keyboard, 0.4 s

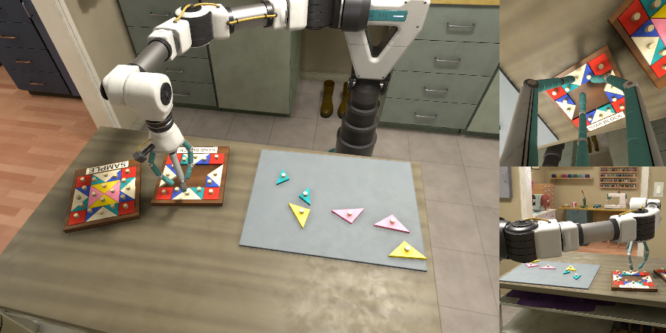R -235 700 599, 0 100 0, -44 0 90, 37, tips 0 -25 199, 21 13 200, -21 12 200. Base. Camera 758, -5 73 68, 100 7 0

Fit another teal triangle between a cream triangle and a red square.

> d83 r4 s8 q3 index 1 0 0
